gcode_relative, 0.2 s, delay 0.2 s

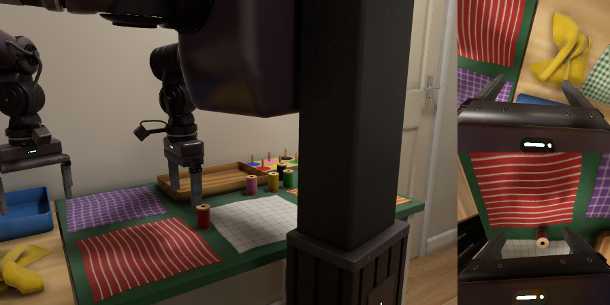R 268 44 889, -1 0 -100, 98 -19 -1, 110. L 407 311 904, 0 0 -100, 0 100 0, 110. Base. Camera -371 459 1164, 74 -63 -24, -66 -76 -2

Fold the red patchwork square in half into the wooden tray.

T1 G91 G1 X-0.1 Y0.3 Z-0.5
